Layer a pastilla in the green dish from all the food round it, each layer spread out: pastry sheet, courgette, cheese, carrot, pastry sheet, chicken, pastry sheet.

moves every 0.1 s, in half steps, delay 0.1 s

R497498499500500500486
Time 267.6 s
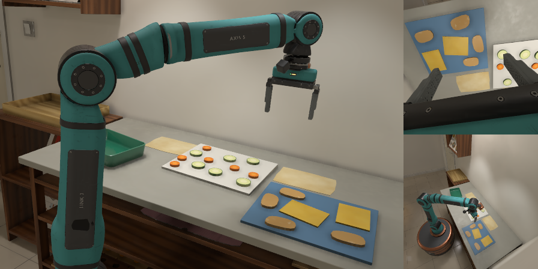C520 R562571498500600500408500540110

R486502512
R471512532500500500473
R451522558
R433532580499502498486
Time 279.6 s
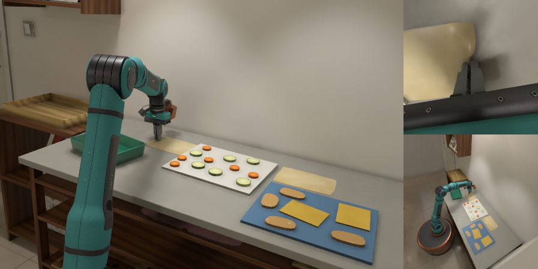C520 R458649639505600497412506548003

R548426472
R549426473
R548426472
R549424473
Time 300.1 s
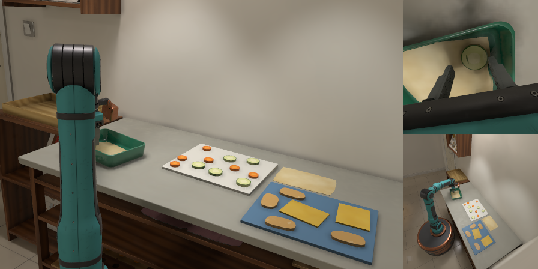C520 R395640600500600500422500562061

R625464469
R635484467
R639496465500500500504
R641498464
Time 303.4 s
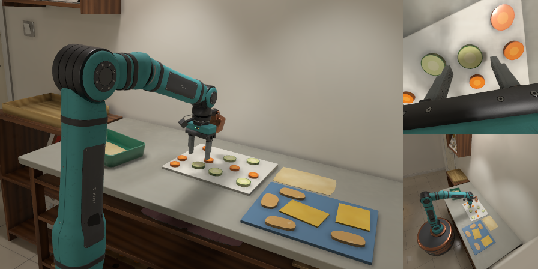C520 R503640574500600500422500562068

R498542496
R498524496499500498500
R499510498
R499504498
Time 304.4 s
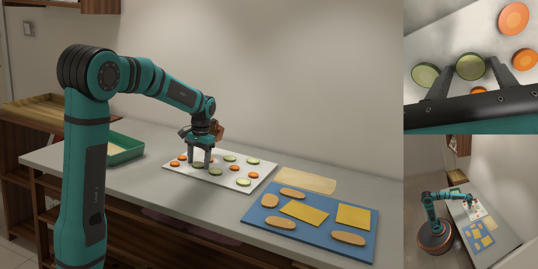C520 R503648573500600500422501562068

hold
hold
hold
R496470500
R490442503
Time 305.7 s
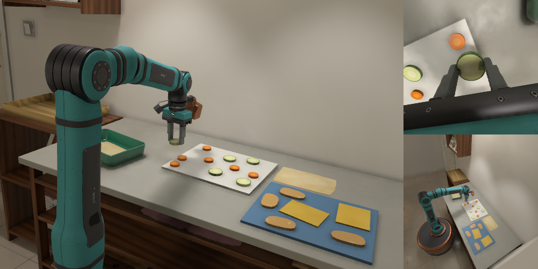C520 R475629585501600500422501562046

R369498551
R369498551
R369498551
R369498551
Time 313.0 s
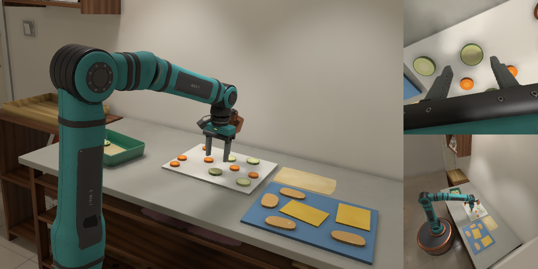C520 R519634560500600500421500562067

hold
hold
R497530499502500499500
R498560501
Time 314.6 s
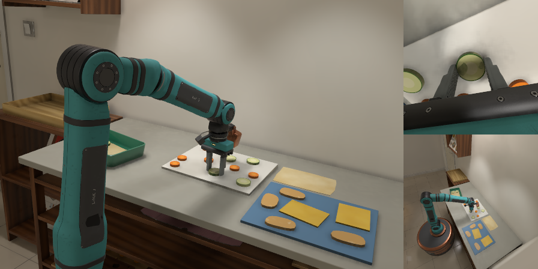C520 R519648561500600500421500562045

hold
R499498498499500498521
R499494498
R497478499
R497456499
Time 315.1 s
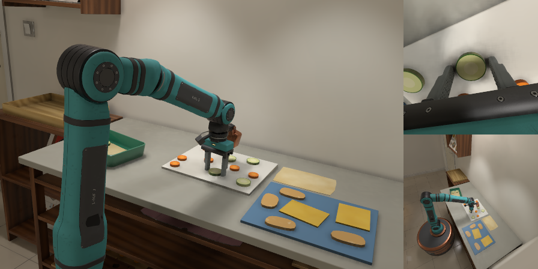C520 R519648561500600500421500562066

R499430498
R499416498
R500416500
R499428498
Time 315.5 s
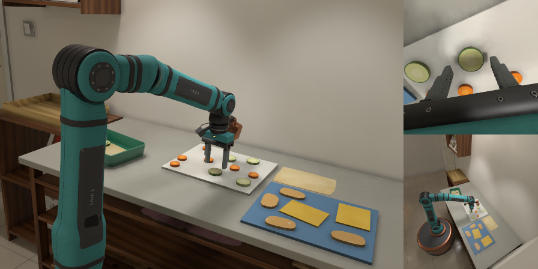C520 R519637561501600500421501562066

R499454498
R499476498
hold
hold
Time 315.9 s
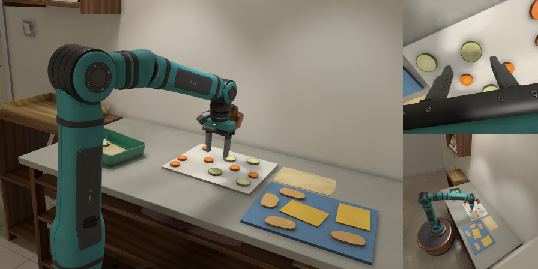C520 R519630561501600500421501562066

R497498499
hold
R497512499
R497536499
R497560499501500502500
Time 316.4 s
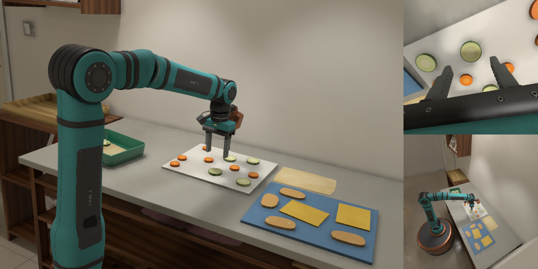C520 R519632561501600500421501562066

R497576499
R496574497
R497562499
R497544499
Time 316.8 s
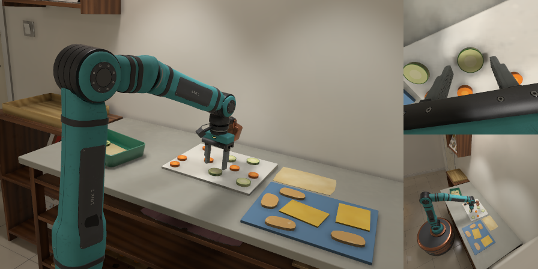C520 R519644561500600500421500562066

R499528498
R499514498
hold
hold
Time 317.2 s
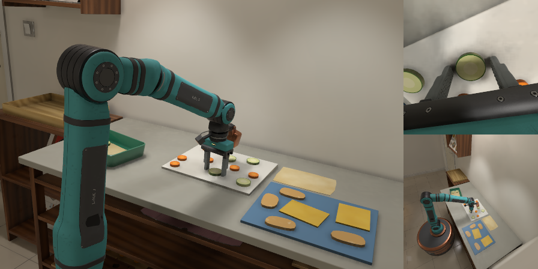C520 R519648561500600500421500562066

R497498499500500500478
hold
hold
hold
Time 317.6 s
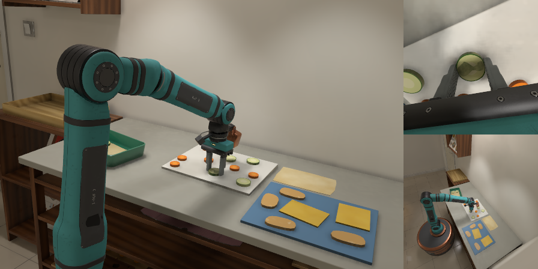C520 R518648561500600500421500562046

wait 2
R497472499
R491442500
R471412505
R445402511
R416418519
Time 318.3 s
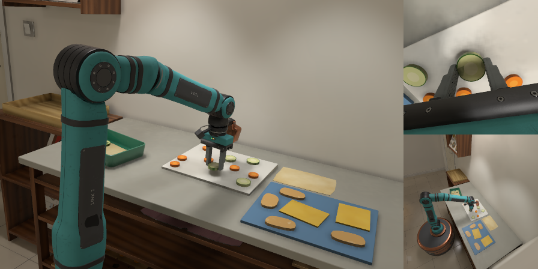C520 R516639561500600500421500562046

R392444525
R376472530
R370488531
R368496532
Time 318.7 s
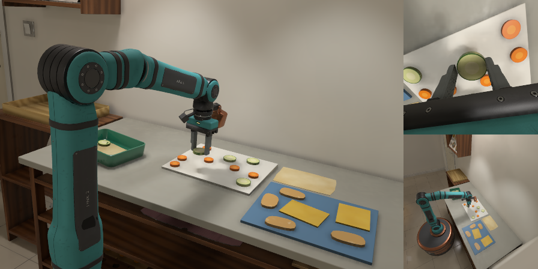C520 R501630565500600500421500561050

R368498532
R366498531
R367500533
R367500533501502502500
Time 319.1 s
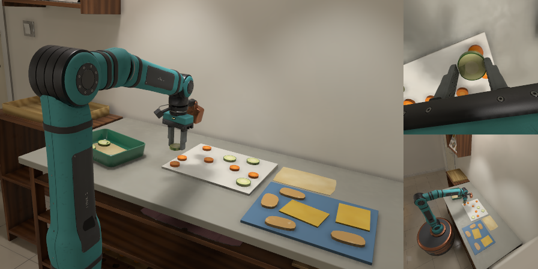C520 R479630571500600500421500562046

R368500532
R366500531
R366500531
R366500531
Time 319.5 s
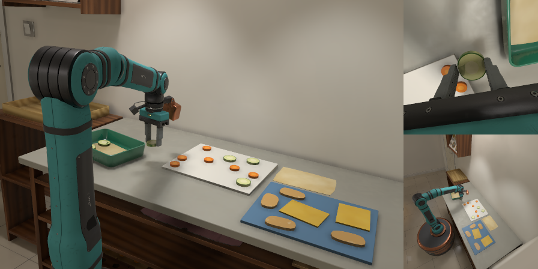C520 R457630577501600500422500562046

R368498532
R368498532
R367498533
R367500533
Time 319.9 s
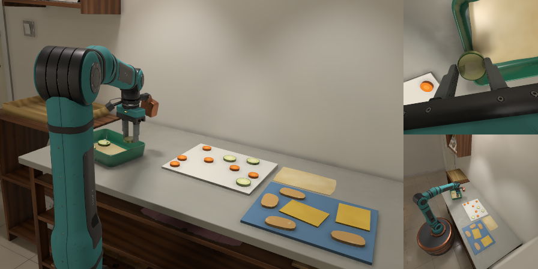C520 R434630583501600500422500562046

R370500531500500500500
R384500526
R406500522
R440500514
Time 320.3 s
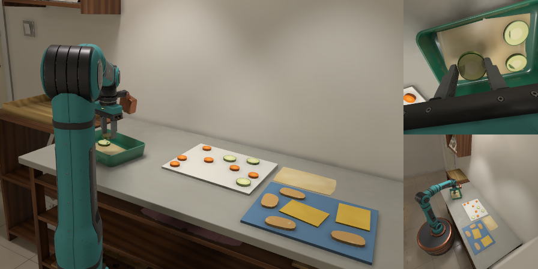C520 R411630589501600500422501562046

R471498505
hold
hold
R502498499501500502500
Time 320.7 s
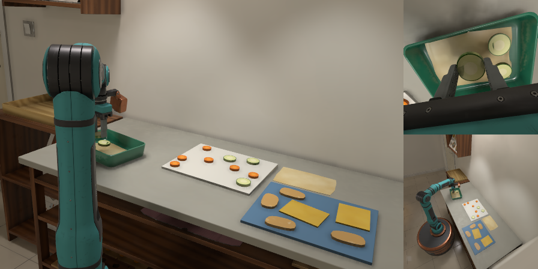C520 R405630591501600500422501562046

hold
R502512499
R501536497
R501562497
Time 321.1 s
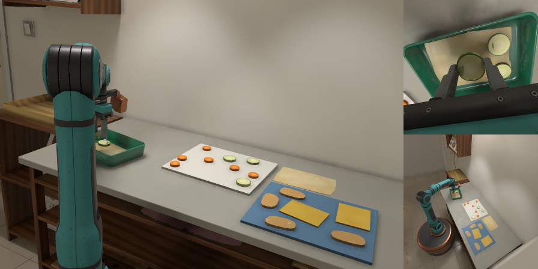C520 R405630591500600500422500562046

R501578497501500502500
R501576497
R501564497
R501544497
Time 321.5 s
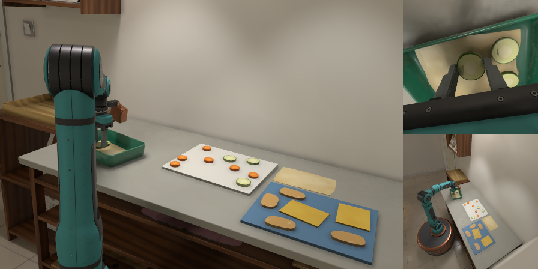C520 R405642591500600500422500562046

R501528497
R501514497500500500512
hold
hold
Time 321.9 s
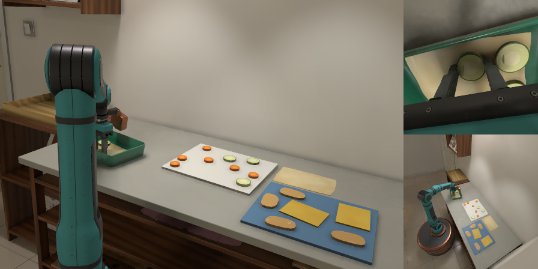C520 R405649591500600500422500562057

R501498497
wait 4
R503496496
hold
hold
hold
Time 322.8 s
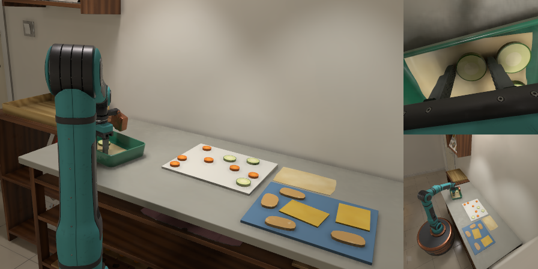C520 R405649590500600500422500562058

hold
R505472497
R514446497
R540422500
R570420501500500500503
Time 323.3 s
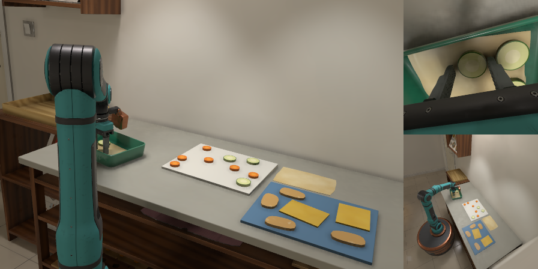C520 R406646590500600500422500562058

R599438502
R619460501500500500503
R630482501
R633492503
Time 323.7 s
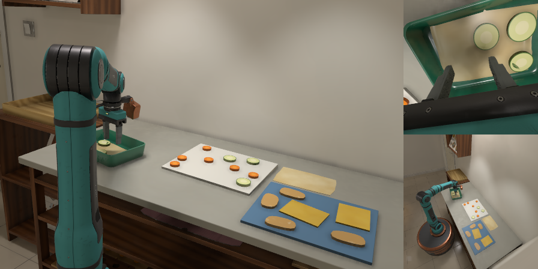C520 R423634591499600500422499562062

R635498502
R635498502501500497503
R635498502
R635498502
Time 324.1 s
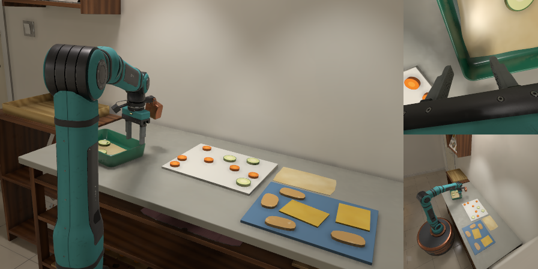C520 R443634591499600500422499562065

R635500502
R635500502
R633498503
R633498503499500498503
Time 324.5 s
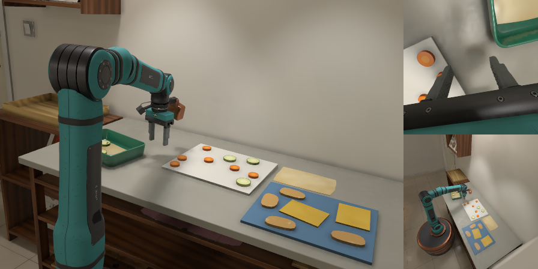C520 R466634592499600501422499562065

R633498503
R635500502
R635500502
R635498502
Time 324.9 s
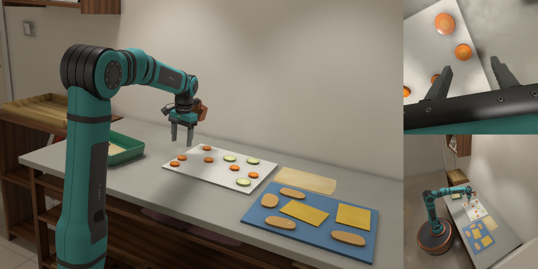C520 R491634592499600500422499562068

R633498503
R633498503
R633498503
R631500502
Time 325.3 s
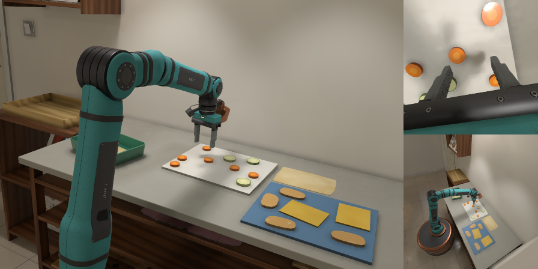C520 R514634593499600500422499562068

R615500503
R595498502
R559498502
hold
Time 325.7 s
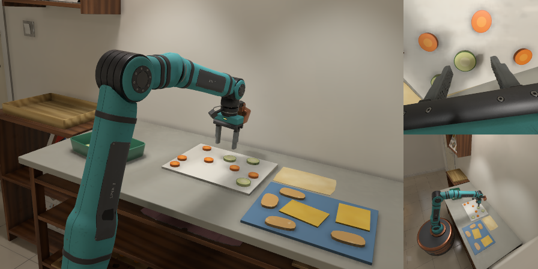C520 R531634593499600500422499562068

R506498499
hold
hold
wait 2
R496498500
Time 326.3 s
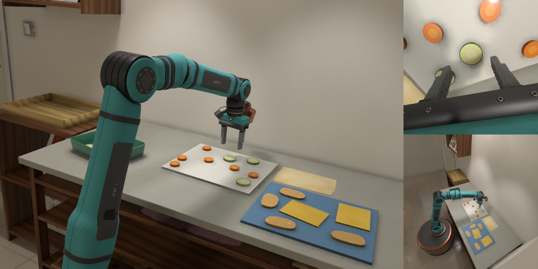C520 R535634593500600500422500562068

hold
hold
hold
R497530499
R496560497
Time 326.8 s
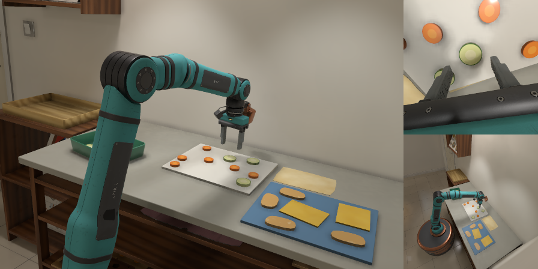C520 R535634594500600500422500562068

R496574497
R497562499
R497540499
R497524499
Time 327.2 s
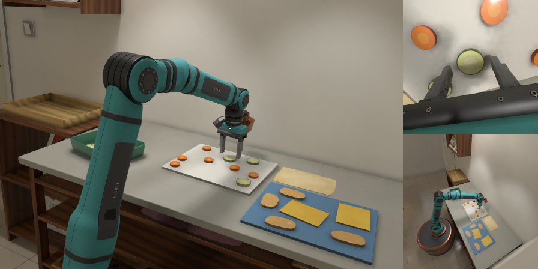C520 R534646594500600500422500562068

hold
hold
hold
R499498498501500497477
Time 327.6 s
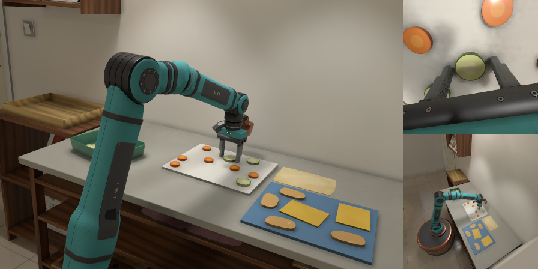C520 R534648593500600500422500562068

hold
hold
R497496499500500500497
hold
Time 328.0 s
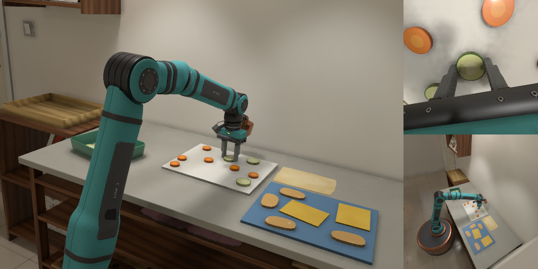C520 R534648593501600500422500562045

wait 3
R497498499500500500522
R497494499
R499478498
R499456498
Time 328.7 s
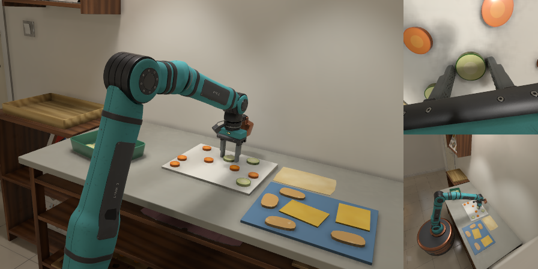C520 R534648593500600500422500562067

R499432498
R499416498
R500418500
R500430500
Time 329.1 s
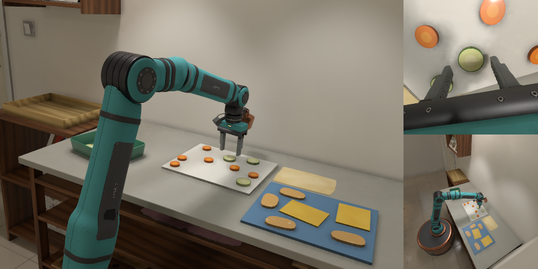C520 R534639593500600500422500562067

R498454501
hold
hold
hold
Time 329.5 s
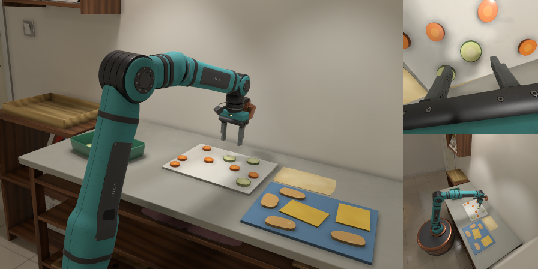C520 R535630594500600500422500562067

R499498498
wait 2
R497522499
R496548497498500501500
R496572497
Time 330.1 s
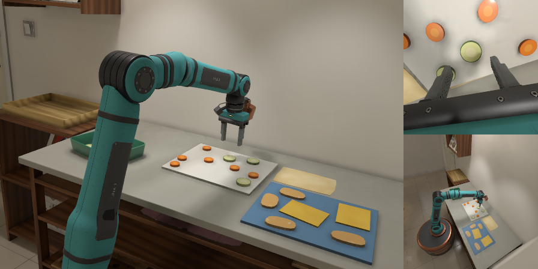C520 R535631593500600500422500562067

R496576497
R496568497
R496552497
R497534499
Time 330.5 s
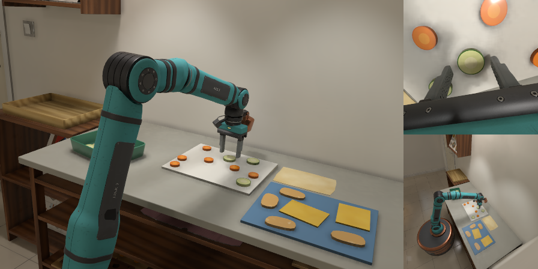C520 R534644593500600499422500562067

R497520499
hold
hold
R499498498
